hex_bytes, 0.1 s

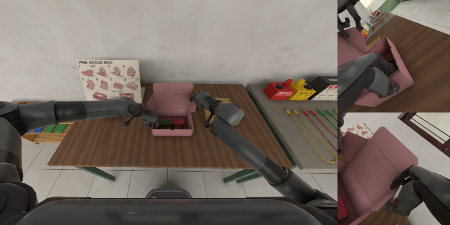R 144 461 431, -13 86 50, -47 -50 73, 20, tips 18 21 123, 26 71 125, 6 44 75, -13 40 67. L -93 593 367, 4 100 2, -100 4 -5, 0, tips 16 -36 124, 24 -56 123, 6 -45 61, -13 -42 57. Base. Head 0 52. Camera 1426, 0 78 62, 100 0 0

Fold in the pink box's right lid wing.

8248087FB7ED7938D4CF27FB80C803800800800800800800800800800800800800800800800FFF800800800800800800800800800800800800800800800800800
